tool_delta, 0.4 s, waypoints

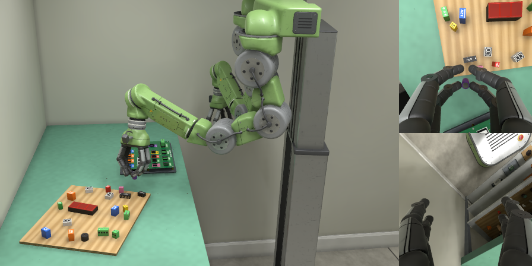R 100 762 2021, 0 100 0, -54 0 -84, 126, tips 18 -74 147, 18 74 147, -18 74 147, -18 -74 147. L -212 717 1447, -9 96 -25, -94 0 34, 7, tips 18 13 146, 18 -11 145, -18 -14 147, -18 15 146. Base. Camera 805, 1 37 93, 100 -2 0

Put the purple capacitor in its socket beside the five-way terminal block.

R500500500 L384541469489499540504t500501500i500496501m500500500r500498501 B500500500
